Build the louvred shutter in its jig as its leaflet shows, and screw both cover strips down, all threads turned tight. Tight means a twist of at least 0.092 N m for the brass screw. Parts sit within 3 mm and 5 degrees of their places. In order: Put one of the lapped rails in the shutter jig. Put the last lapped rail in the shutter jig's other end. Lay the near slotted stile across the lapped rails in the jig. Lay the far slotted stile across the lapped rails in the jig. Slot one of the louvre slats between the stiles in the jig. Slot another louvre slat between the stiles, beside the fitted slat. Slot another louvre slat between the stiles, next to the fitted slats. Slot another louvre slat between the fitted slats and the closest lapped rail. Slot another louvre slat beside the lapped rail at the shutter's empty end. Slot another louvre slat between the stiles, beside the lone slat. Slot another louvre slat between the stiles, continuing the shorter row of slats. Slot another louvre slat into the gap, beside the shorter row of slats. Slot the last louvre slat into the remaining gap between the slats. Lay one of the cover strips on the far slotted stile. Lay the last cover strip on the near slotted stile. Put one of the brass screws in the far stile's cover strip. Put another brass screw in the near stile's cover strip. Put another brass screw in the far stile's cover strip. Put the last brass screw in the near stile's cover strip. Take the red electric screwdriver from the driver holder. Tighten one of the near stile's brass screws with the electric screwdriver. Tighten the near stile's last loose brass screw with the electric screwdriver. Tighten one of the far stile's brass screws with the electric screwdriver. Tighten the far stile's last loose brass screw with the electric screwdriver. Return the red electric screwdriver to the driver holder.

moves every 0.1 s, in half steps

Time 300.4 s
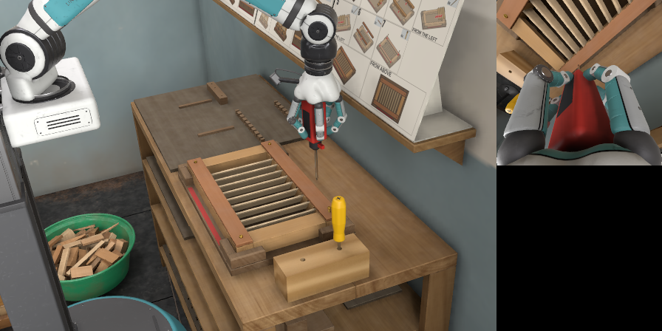C530 R528657553496600505597503524039t500471645i527487646m522518645r497525643l477499643e438550567

R531508404498516499500
R523524429500510498500
R512526462
R503518487
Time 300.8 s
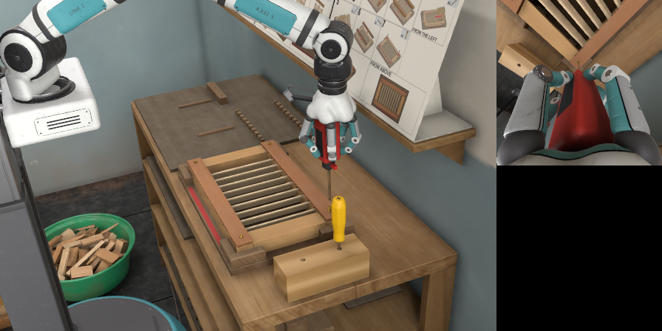C530 R532662540497600505598502518039t500471645i527487646m522518645r497525643l477499643e443559560

R498508500498502499500
hold
Rm476472476r513469478l531507477
hold
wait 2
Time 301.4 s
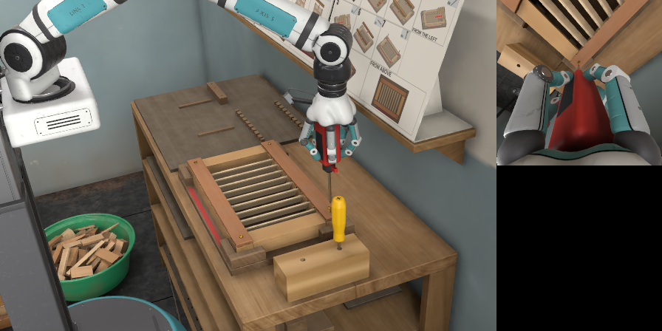C530 R532663540497600504599502517039t500471645i527487646m522518645r497525643l477499643e443559560

R495494503
R495494505
hold
hold
hold
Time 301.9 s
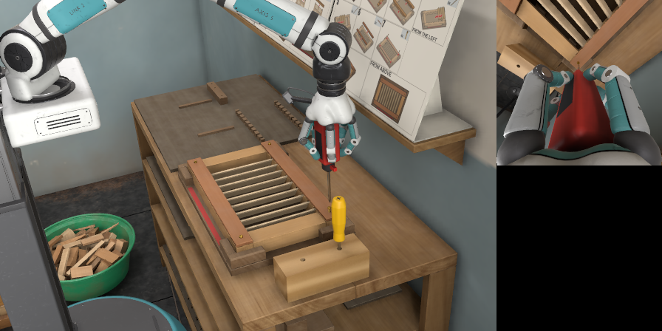C530 R532663540497600504599502517039t500471645i527487646m522518645r497525643l477499643e443559560

R498500500500498502500
R500506498503498503500
R500510498
R500508498500500502500
